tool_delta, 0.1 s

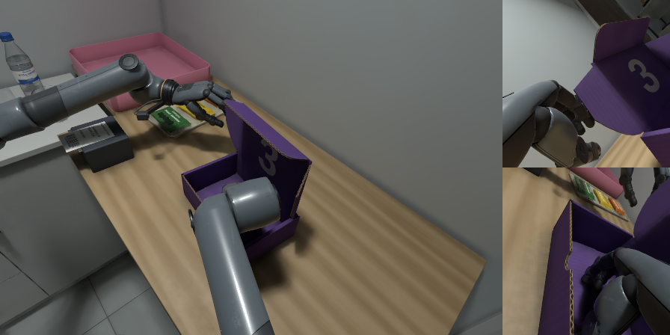R -3 532 367, 0 100 1, -15 -1 99, 61, tips 17 9 123, 27 86 125, 6 87 124, -16 86 121. L -39 419 599, 75 65 -12, -64 76 9, 21, tips 17 -28 123, 25 -65 125, 6 -65 125, -14 -66 121. Base. Camera 551, 5 70 71, 100 -8 0

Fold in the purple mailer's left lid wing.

R500498505501501500502t500499501i500500500m500502501r500500500 L521507492500500500501t500500500i500500500m500500500r500500500 B500500500
